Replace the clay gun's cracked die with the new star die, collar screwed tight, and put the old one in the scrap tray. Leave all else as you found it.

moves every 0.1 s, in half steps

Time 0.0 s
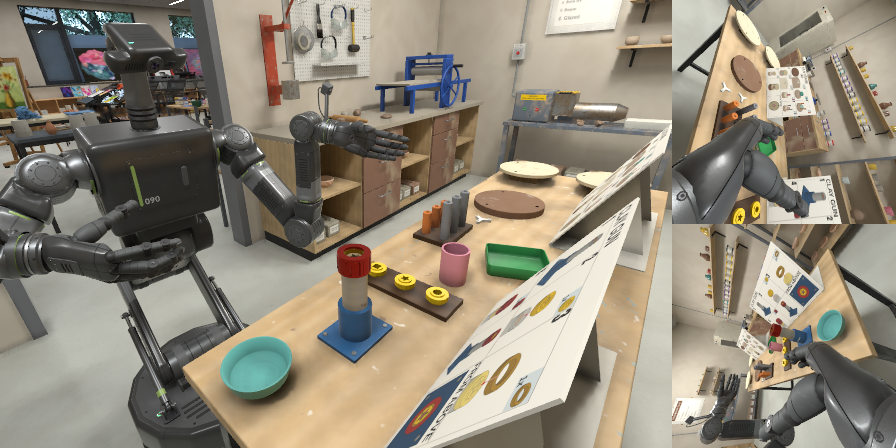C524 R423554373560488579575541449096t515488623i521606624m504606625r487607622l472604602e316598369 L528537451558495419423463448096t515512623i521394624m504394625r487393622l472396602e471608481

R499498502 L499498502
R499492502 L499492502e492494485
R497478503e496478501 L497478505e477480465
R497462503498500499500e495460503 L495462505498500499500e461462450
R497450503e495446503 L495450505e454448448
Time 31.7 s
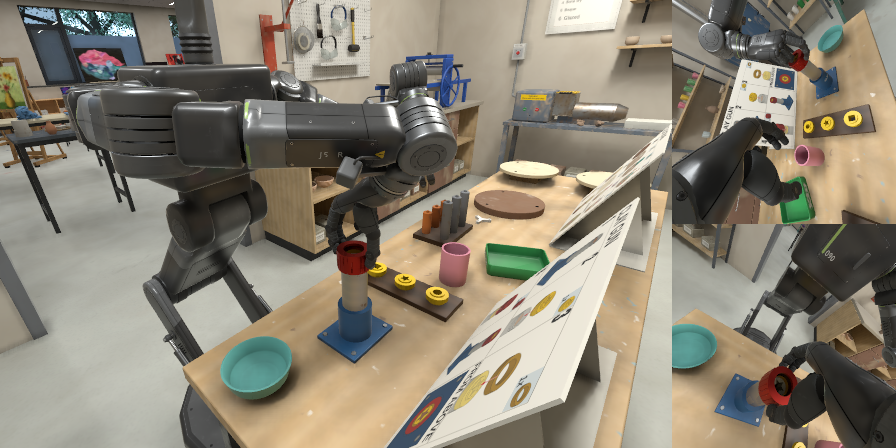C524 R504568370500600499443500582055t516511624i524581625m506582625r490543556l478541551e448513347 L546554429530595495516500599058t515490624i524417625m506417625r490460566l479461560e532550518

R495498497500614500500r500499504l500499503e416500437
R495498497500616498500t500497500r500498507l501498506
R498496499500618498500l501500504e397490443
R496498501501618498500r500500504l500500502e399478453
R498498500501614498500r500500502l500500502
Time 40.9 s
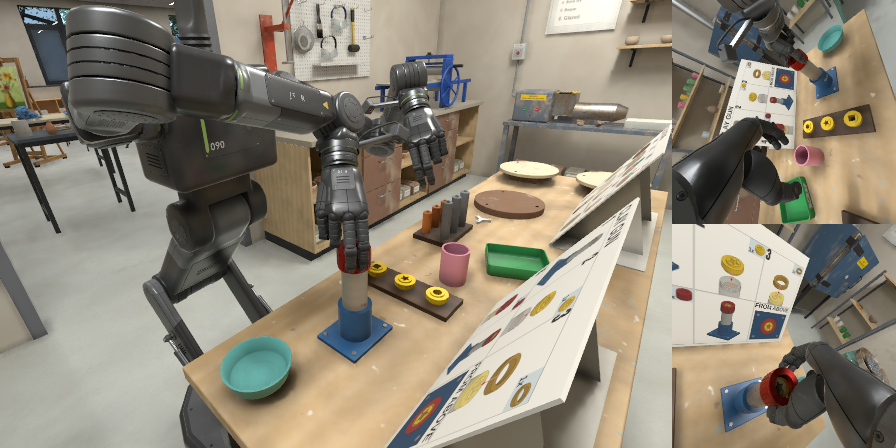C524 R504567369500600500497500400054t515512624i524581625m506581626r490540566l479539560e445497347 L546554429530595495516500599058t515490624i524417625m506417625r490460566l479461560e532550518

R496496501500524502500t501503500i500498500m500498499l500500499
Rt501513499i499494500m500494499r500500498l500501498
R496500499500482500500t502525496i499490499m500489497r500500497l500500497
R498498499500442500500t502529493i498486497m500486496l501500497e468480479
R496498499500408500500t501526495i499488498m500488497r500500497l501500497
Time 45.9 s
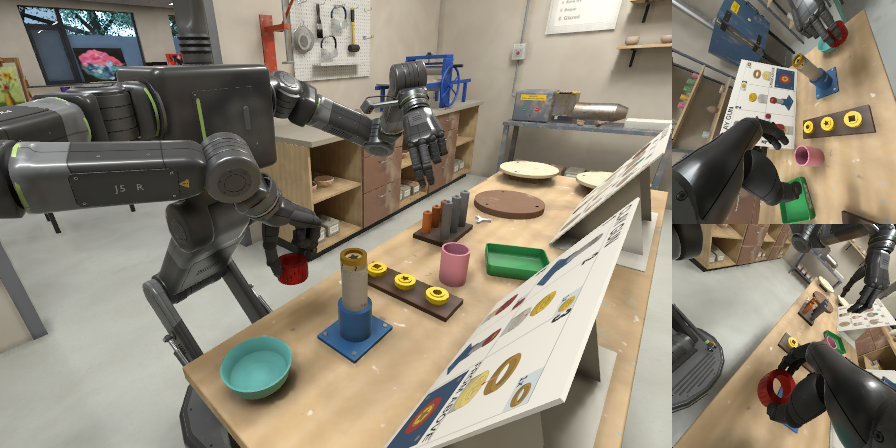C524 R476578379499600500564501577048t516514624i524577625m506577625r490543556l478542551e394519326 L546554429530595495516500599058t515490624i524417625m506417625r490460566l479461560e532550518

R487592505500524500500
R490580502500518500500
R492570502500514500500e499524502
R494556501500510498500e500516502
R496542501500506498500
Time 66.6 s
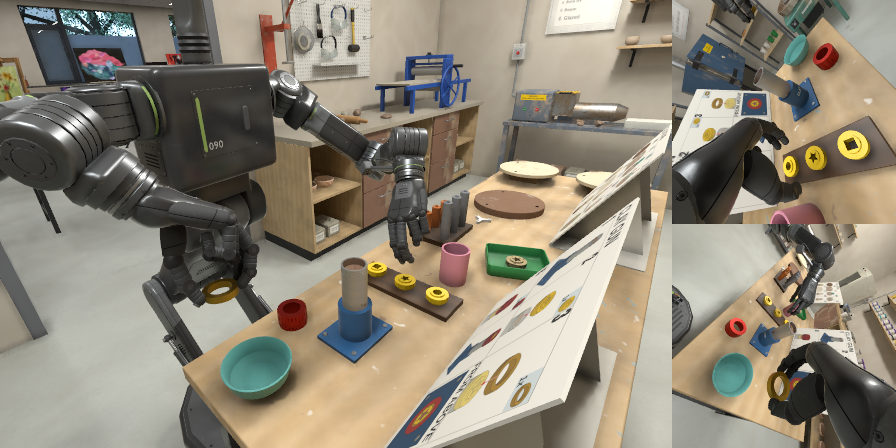C524 R460559338520595477576500565038t516520625i524573626m507572625r490543556l478542551e358514335 L533586402528595486546500589058t515490625i524417625m506417625r490460566l478461559e526564501

L479540497500508500500
L490530501500504500500
L496520501
L499512502
L499506502
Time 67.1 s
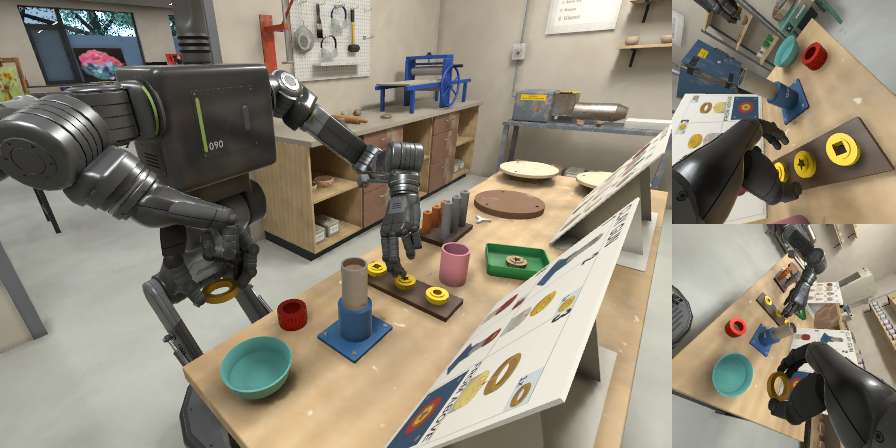C524 R460559338520595477576500565038t516520625i524573626m507572625r490543556l478542551e358514335 L531592402527595485549500587058t515490625i524417625m506417625r490460566l478461559e523567502

L500502502
L500500502
hold
hold
L500504502
L502508501
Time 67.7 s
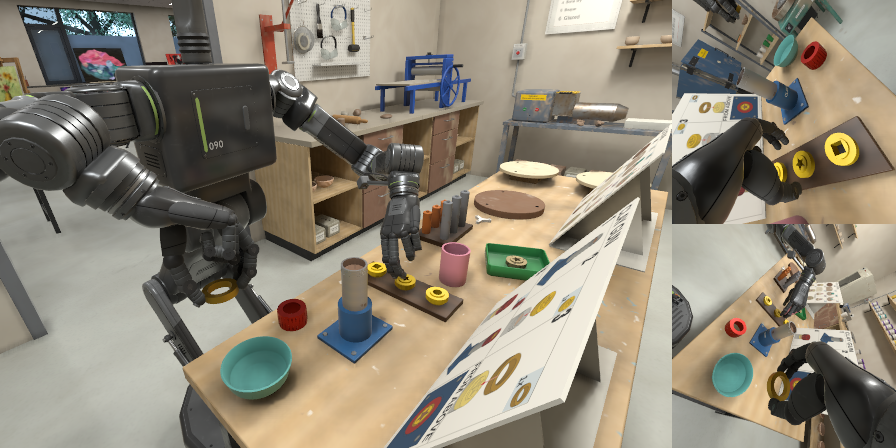C524 R460559338520595477576500565038t516520625i524573626m507572625r490543556l478542551e357514335 L531594402527595485549500587058t515490625i524417625m506417625r490460566l478461559e523567502

L502514501
L502518500
L500524500
L500524502
L500522502
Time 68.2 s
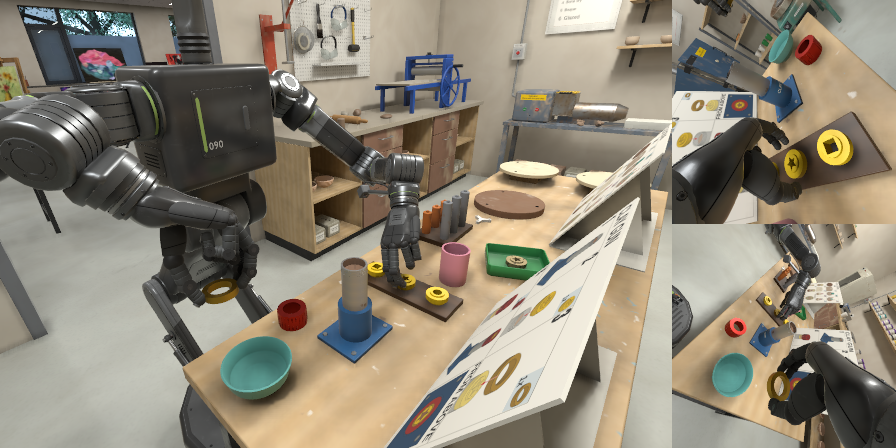C524 R460559338520595477576500565038t516520625i524573626m507572625r490543556l478542551e358514335 L531599401527595485549500587058t515490625i524417625m506417625r490460566l478461559e522569503

L502516501t500497500i500503500m500503500
L502514501t500495500i500505500m500505500
L500510502i500505500m500505500
L499506502t500496500i500505500m500505500
L500502502t500496500i500505500m500505500
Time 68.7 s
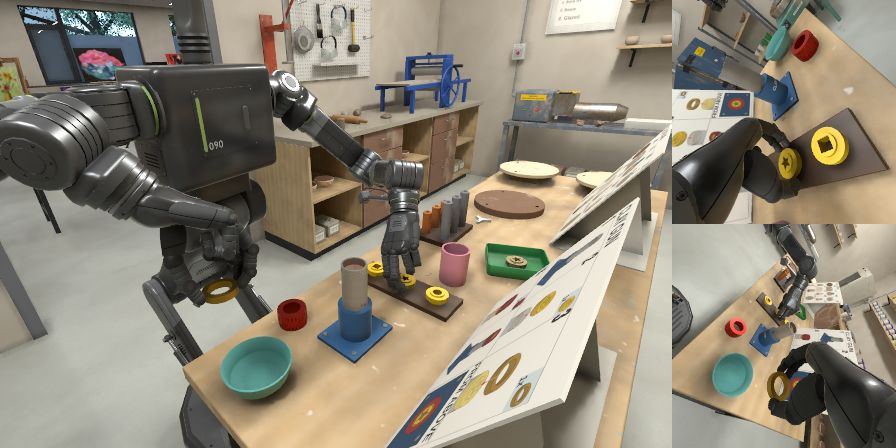C524 R460559338520595477576500565038t516520625i524573626m507572625r490543556l478542551e358514335 L531602401527595485549500587047t515485625i524423625m506423625r490460566l478461559e521570503

L500500502t500496500i500505500m500505500
Rt500512497m500495499 Lt500496500i500505500m500505500
Lt500496500i500505500m500505500
Lt500500499i500501500m500505500
Lt500496499i500502499m500501499
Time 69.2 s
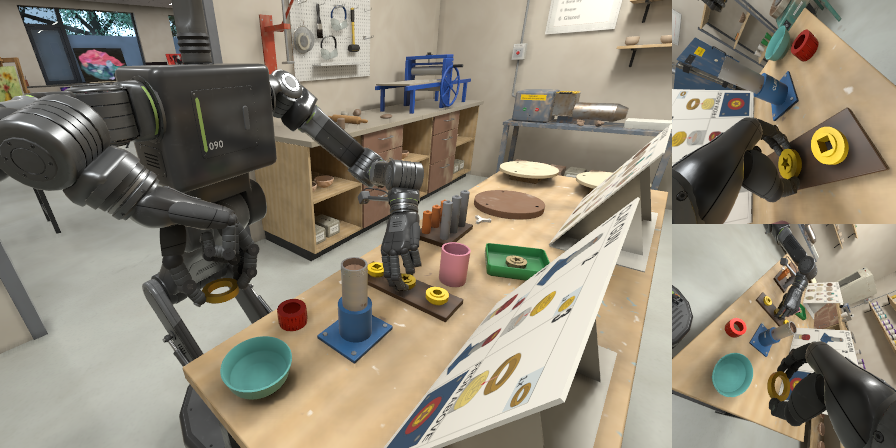C524 R460559338520595477576500565038t516520624i524573626m507573626r490543556l478542551e358514335 L531602401527595485549500587040t515483624i524428626m506429626r490460566l478461559e521570503

L500496502t501489498i499504499m500503499r500500498l501500499
L500490502t501483497i499507499m500505498r500500497l501500497
L500478502t501483497i499508499m500507498
L500468500i499509498r500500497
L498454499m500508497r500500497l501499498
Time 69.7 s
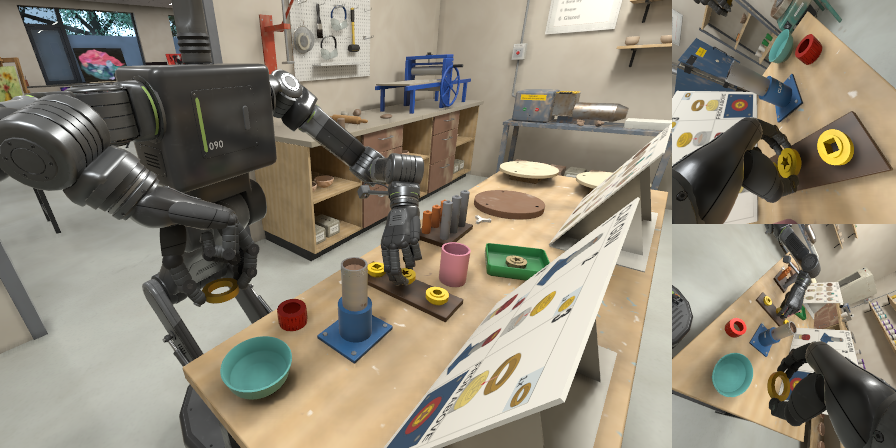C524 R460559338520595477576500565038t515520624i524573626m507573626r490543556l478542551e358514335 L531598401527595485549500587037t515480624i524428625m506428625r490460562l479461556e522569502

L492438494l501499498
L486422487m500508498r500500497l500500498
L482412480t501484497m500507498l500500498
L478406477r500499497l500500498
L475406473
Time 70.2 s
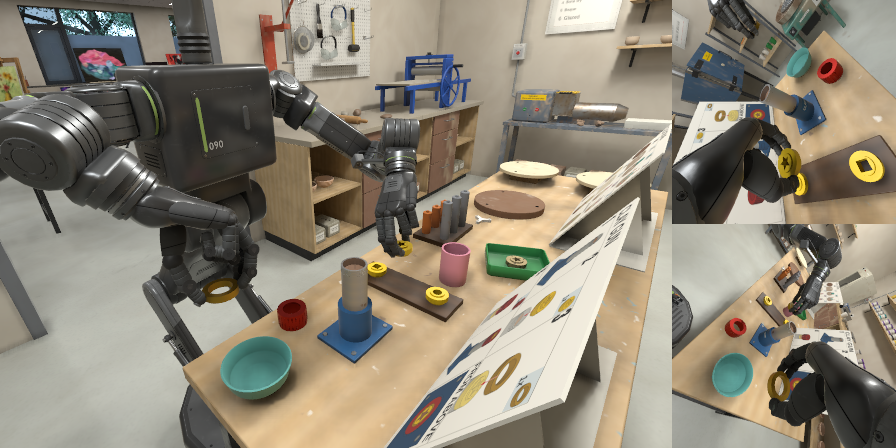C524 R460559338520595477576500565038t515520624i524573626m507573626r490543556l478542551e358514335 L527577396527595485549500587037t515481624i524429625m506429625r491459558l479460553e527563495

L469412469l500499498
L464424462r499499499
L453440452
L446458441
L440474435r500499499l500499499
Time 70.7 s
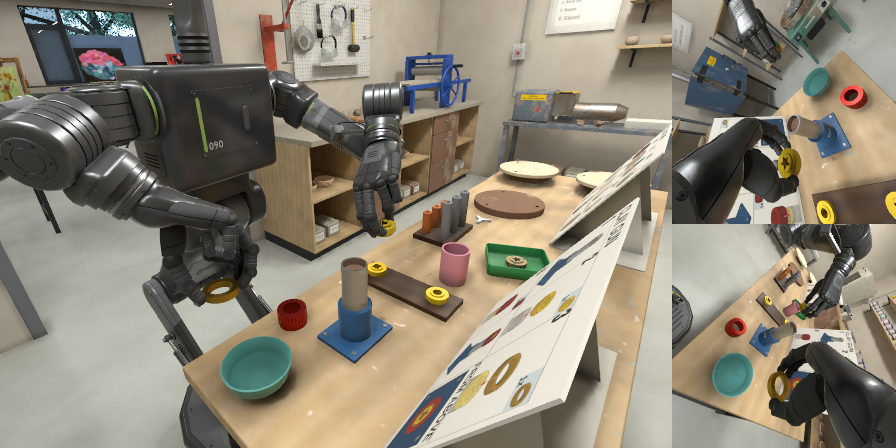C524 R460559338520595477576500565038t515520624i524573626m507573626r490543556l478542551e358514335 L516561384527595485549500587037t515481624i524429625m506429625r490458557l478459551e529555477

L440484435
L447492443
L458496457
R501496504 L470500472
L481500482
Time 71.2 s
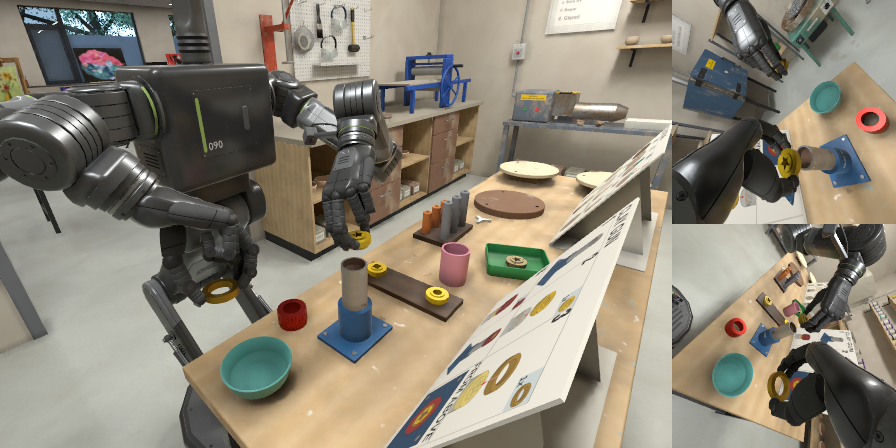C524 R460559338520595477576500565038t515520624i524573626m507573626r490543556l478542551e358514335 L504561371527595485549500587037t515481624i524429625m506429625r490458556l478458550e524553462

L489500490
L493500496
L496502499
L498502500
hold
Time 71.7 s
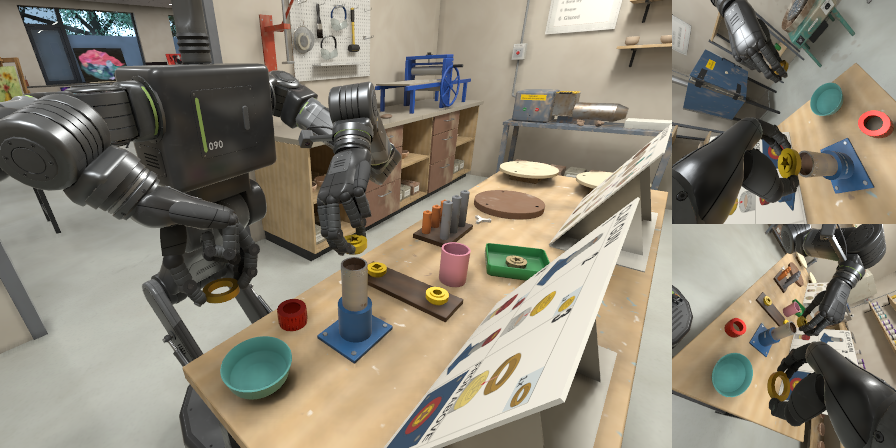C524 R460559338520595477576500565038t515520624i524573626m507573626r490543556l478542551e358514334 L503561370527595485549500587037t515481624i524429625m506429625r490458556l478458550e523553461

hold
L499498502
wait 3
Rt501511498i499494499m499494498 L500506502504500507500
L502512501506500515500
L502520501509500518500
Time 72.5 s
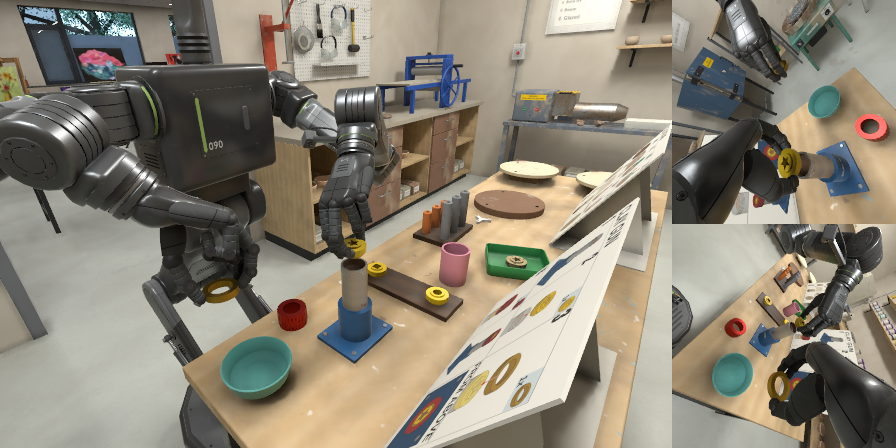C524 R460559338520595477576500565037t516520624i523573626m506572625r490543556l478542551e358514335 L503563369521597488549501587037t515481624i524429625m506429625r490458556l478458550e522554460

L502522501509500518500
L500520502505500513500
L500514502
L500508502
L502502501
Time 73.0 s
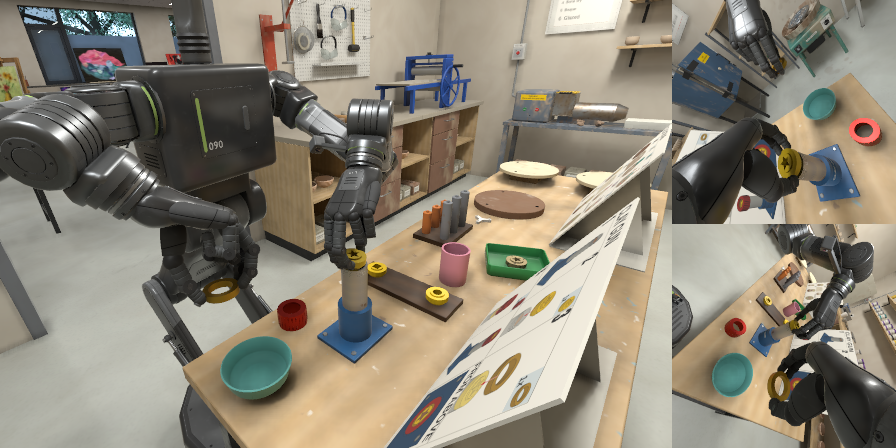C524 R460559338520595477576500565037t516520624i523573626m506572625r490543556l478542551e358514335 L503568369513599491549501587037t515481624i524429625m506429625r490458556l478458550e521556461

L502500501
L504500501500500498500
L502502501496500493500
L499504502493500489500
L495504505493500487500
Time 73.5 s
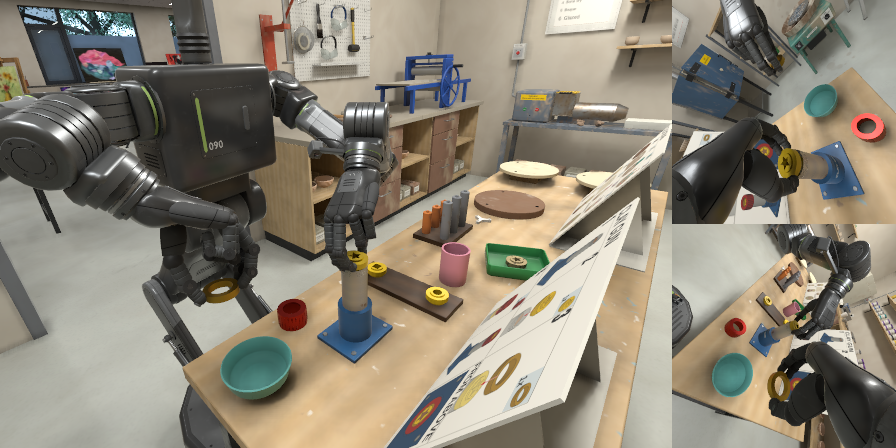C524 R460559338520595477576500565037t516520624i523573626m506572625r490543556l478542551e358514335 L504569369518598489549501587037t515481624i524429625m506429625r490458556l478458550e521557462

L495504505493500489500
L497502503496500493500
hold
L499498502
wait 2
Lt501492499i499504499m500504499
Lt501500500i500501500m500501500
Lt500501500i500499500m500499500
Lt500501500i500498500m500498500
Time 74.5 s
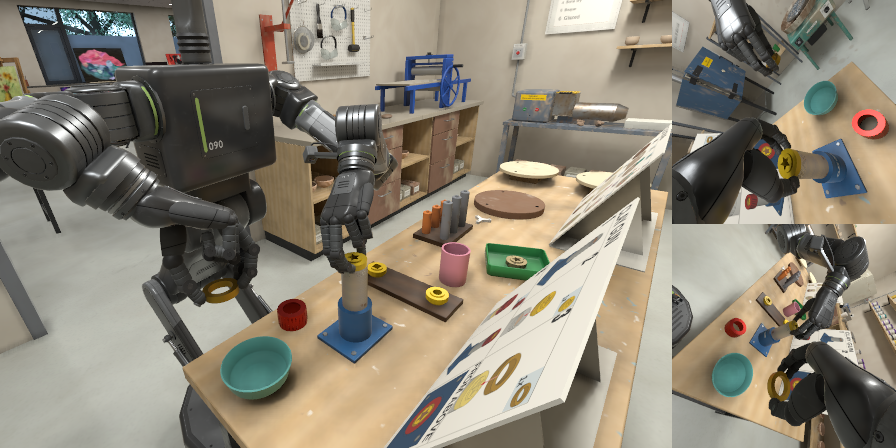C524 R460559338520595477576500565037t516520624i523573626m506572625r490543556l478542551e358514335 L503569369523596486549501587040t515483624i524427625m506428625r490458556l478458550e521557463

Lt500501500i500497500m500497500
Lt500502500i500497500m500497500
Lt500508500i500491500m500491500r500500503l500502503
Lt500507500m500491500r500501504l500501503
Rt500511498m501494498 Lt500505500r500503504l501502506
Lt500501500r500501505l500501504
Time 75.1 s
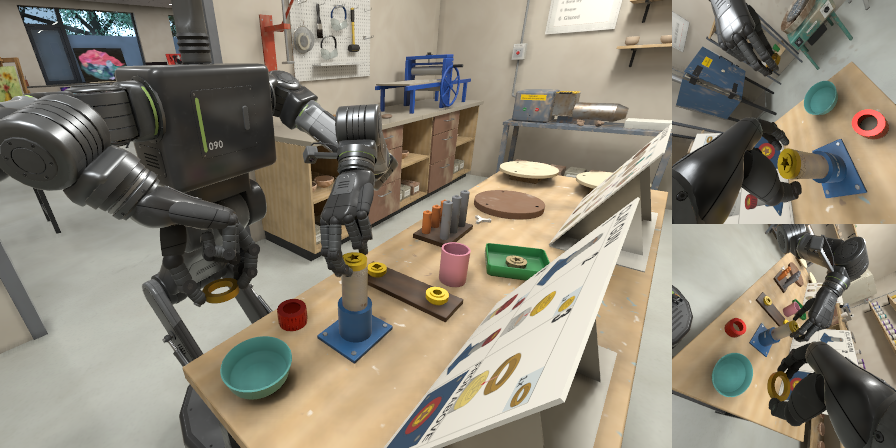C524 R460559338520595477576500565037t516520624i523573626m506572625r490543556l478542551e358514335 L503569369523596487549501587057t515490624i524418625m506417625r490459560l478460554e521557463

hold
Lr500500504l500500502
L501496504r500500502
L501494504r500500502l501500502
L500488502r500500502
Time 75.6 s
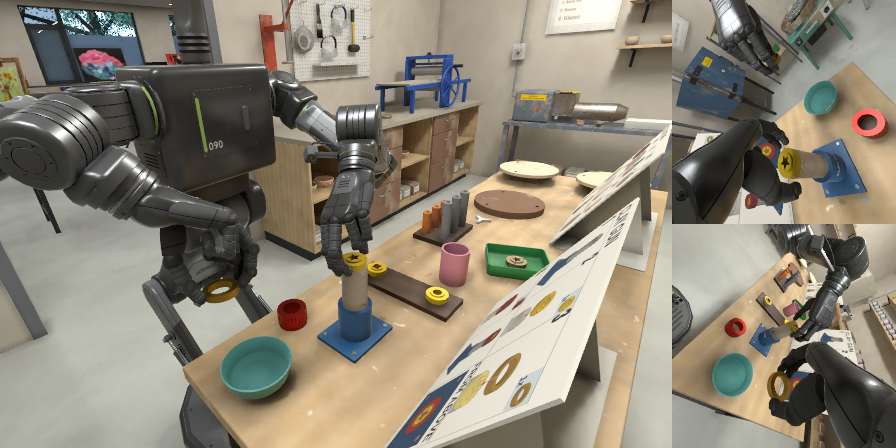C524 R460559338520595477576500565038t516520624i524573626m507572625r490543556l478542551e358514335 L503569369523596487549501587058t515490624i524417625m507417625r490460565l478460558e521557463

L499482502i500499500
L501472506l500500501
L507462511
R506498507 L517460525500496500500
R514496513 L527464541500492500500
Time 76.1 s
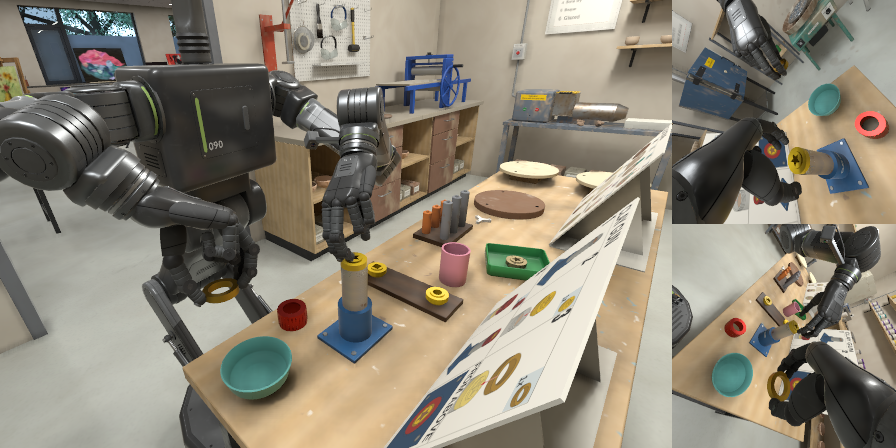C524 R461559338520595477576500565038t516520624i524573626m507572625r490543556l478542551e358514334 L505562371523596487548501588058t515490624i524417625m506417625r490460566l478461559e523554463

R526496522 L539472558500490498500
R541496533 L552480574500488498500
R554496544e554490478 L556488585500486498500
R565494552 L559492588500486500500
R571492554 L559492588502486500500
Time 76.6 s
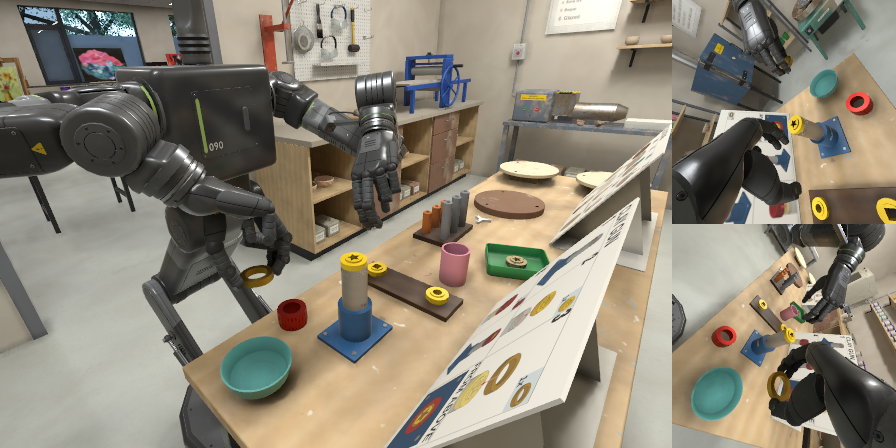C524 R470559345520595477576500565038t516520624i524573626m507572625r490543556l478542551e370512330 L516558387525596488539501592058t515490624i524417625m506417625r490460566l478461560e530555479

R574494558 L559490588501484498500
R574496558 L559490586501484498500
R572496556 L559490586500486498500
R569494555 L559492588500486500500
R567496553 L559492588500486500500
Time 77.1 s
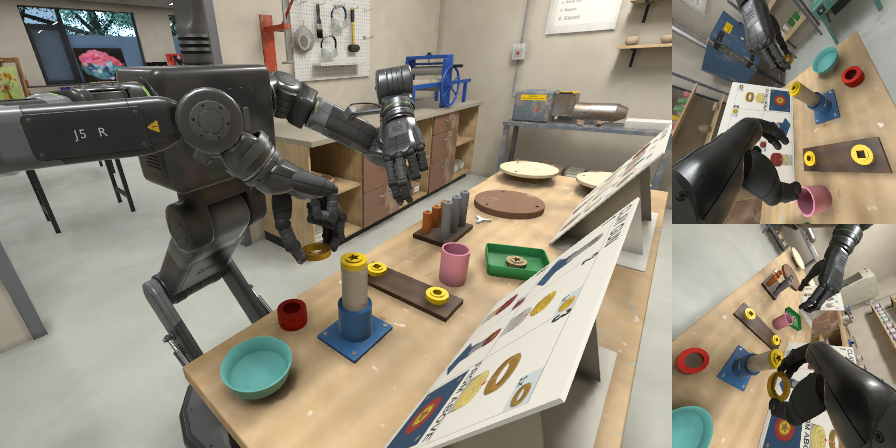C524 R491558360520595477576500565038t516520624i524573626m507572625r490543556l478542551e393511326 L533556412528596492525501597058t515490624i524417625m506417625r490460566l478461560e533554501

R557498547e573488504 L554492583501486498500
R545500538 L547492573501488498500
R532500527 L537492557500490498500
R521502517 L526494539500492500500
R513502509 L514494521
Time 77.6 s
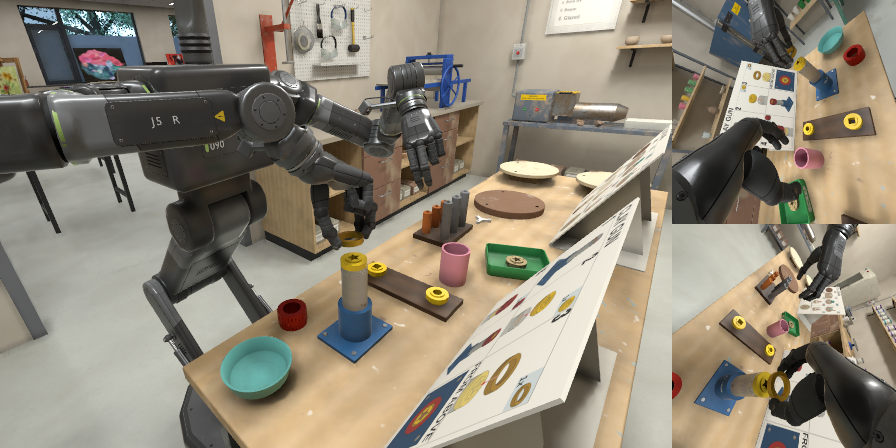C524 R502559369520595477576500565038t516520624i524573626m507572625r490543556l478542551e407510328 L545554429529595495516501599058t515490624i524417625m506417625r490460566l478461560e531551518

R505502505 L504496507
hold
R499500502
hold
hold
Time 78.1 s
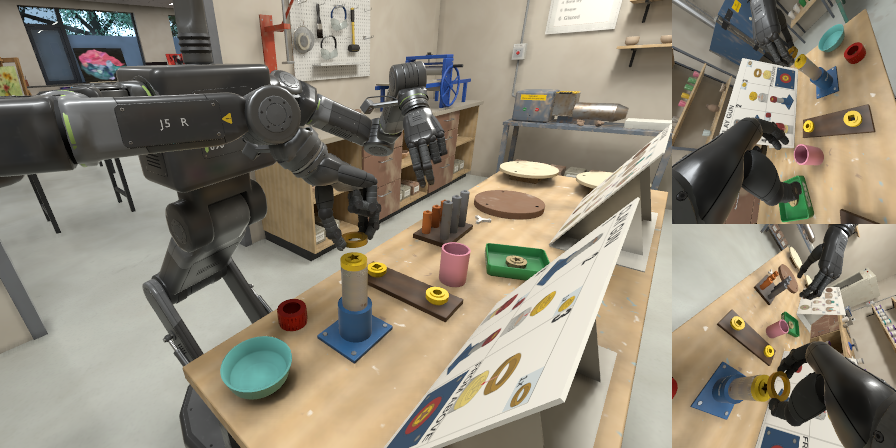C524 R504560370520595477576500565038t516520624i524573626m507572625r490543556l478542551e408510328 L546554430529595495515500599058t515490624i524417625m506417625r490460566l478461560e531550519

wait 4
R496498499
hold
hold
hold
R498500500502500501500
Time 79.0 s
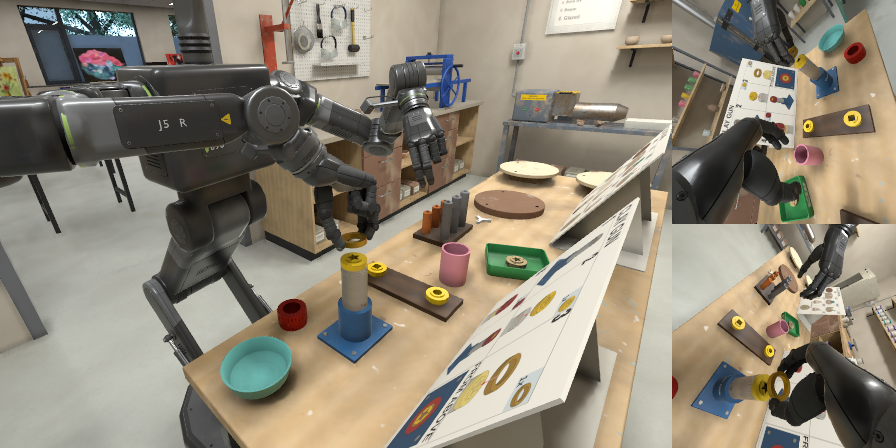C524 R503560370520595477576500565038t516520624i524573626m507572625r490543556l478542551e408510328 L546554430529595495515500599058t515490624i524417625m506417625r490460566l478461560e531550519

R498504499
R498510499505500503500
R498516499507500504500
R498518499507500504500
R498518499505500505500
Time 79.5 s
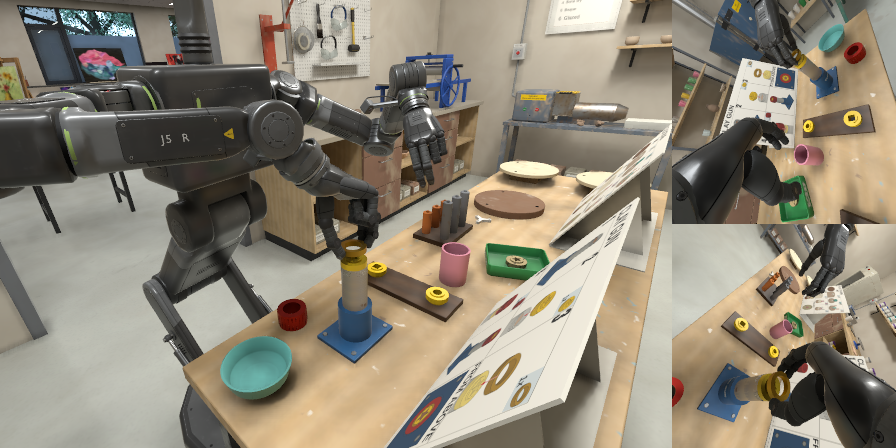C524 R503564369517597482576499565038t516520624i524573626m507572625r490543556l478542551e408512328 L546554430529595495515500599058t515490624i524417625m506417625r490460566l478461560e531550519

R498516499
R498512500
R498508500
R498506500
hold
